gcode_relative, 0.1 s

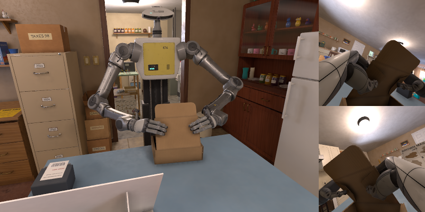R 606 -69 162, 24 92 -29, 85 -5 52, 6, tips 17 40 133, 25 62 135, 7 62 135, -11 61 131. L 613 68 160, 13 -95 -29, -84 5 -53, 8, tips 17 -38 133, 25 -63 135, 7 -61 134, -11 -60 131. Base. Camera 1403 -227 542, -94 16 -31, 18 98 -2

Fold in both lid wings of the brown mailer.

T1 G91 G1 X-5.5 Y0.4 Z-4.1 A-0.2 B-3.8 C-0.1 S0.0
T1 M100 (thumb) 0.0 -1.2 0.1
T2 G91 G1 X-4.7 Y0.2 Z-4.2 A-0.1 B-3.3 C0.4 S9.1
T2 M100 (thumb) 0.6 1.9 1.4
T2 M100 (middle) 0.8 -1.2 1.1
T2 M100 (ring) 0.0 -0.8 1.0
